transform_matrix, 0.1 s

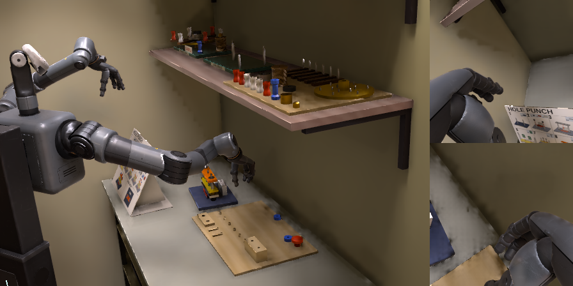R 610 -477 959, -1 6 -100, 96 -27 -2, 40, tips 17 18 124, 26 74 125, 6 74 124, -13 40 67. L 556 87 1313, 0 0 -100, -100 0 0, 96, tips 17 13 122, 29 -106 123, 6 -107 125, -18 -107 121. Base. Camera -1045 -1360 1779, 81 49 -33, 49 -87 -7
right matrix: 0.274 0.962 -0.009 0.610 0.960 -0.273 0.058 -0.477 0.054 -0.025 -0.998 0.959; gripper: 0.040; thumb: 0.017 0.018 0.124; index: 0.026 0.074 0.125; middle: 0.006 0.074 0.124; ring: -0.013 0.040 0.067
left matrix: 0.000 -1.000 -0.001 0.556 -1.000 0.000 -0.001 0.087 0.001 0.001 -1.000 1.313; gripper: 0.096; thumb: 0.017 0.013 0.122; index: 0.029 -0.106 0.123; middle: 0.006 -0.107 0.125; ring: -0.018 -0.107 0.121
base: 0.000 0.000 0.000

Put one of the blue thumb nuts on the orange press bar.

right matrix: 0.240 0.971 -0.003 0.604 0.970 -0.239 0.041 -0.524 0.039 -0.013 -0.999 0.941; gripper: 0.037; thumb: 0.017 0.019 0.124; index: 0.026 0.073 0.125; middle: 0.006 0.073 0.124
